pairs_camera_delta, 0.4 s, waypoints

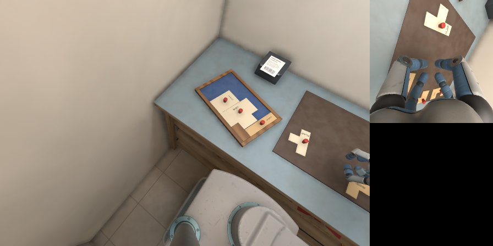R 589 140 615, 9 -8 99, 81 -58 -12, 31, tips 0 -25 157, 25 0 157, 0 25 157, -25 0 157. Base. Camera 726, 0 -44 -90

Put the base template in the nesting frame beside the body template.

position x=+78 y=+62 z=-12 rotation rx=-6.1 ry=+2.7 rz=+9.4 grip=+1 thumb thumb_x=+0 thumb_y=-1 thumb_z=+0 index index_x=+1 index_y=+0 index_z=+0 middle middle_x=+0 middle_y=+0 middle_z=+0 ring ring_x=-1 ring_y=+0 ring_z=+0 | base forward=+0 left=+0 turn_left=+0.0
